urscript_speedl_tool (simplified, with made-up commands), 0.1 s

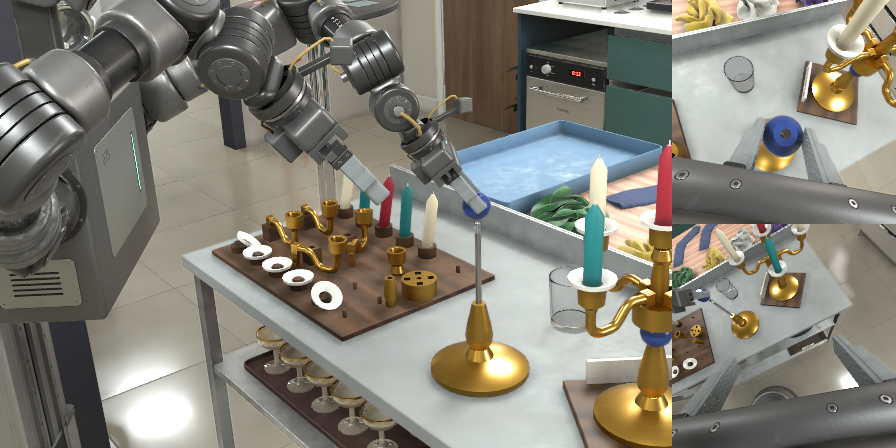R -2 364 1022, 56 78 28, 35 8 -93, 110. L 189 562 1412, 61 79 0, -1 0 -100, 43. Camera 889, -3 39 92, 100 7 0

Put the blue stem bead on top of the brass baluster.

right: speedl(in_tool([0.000, 0.000, 0.000, 0.00, 0.00, 0.00]), a=5)
right: rq_move(0)
left: speedl(in_tool([-0.006, 0.006, 0.008, 0.00, 0.00, 0.00]), a=5)
left: rq_move(164)
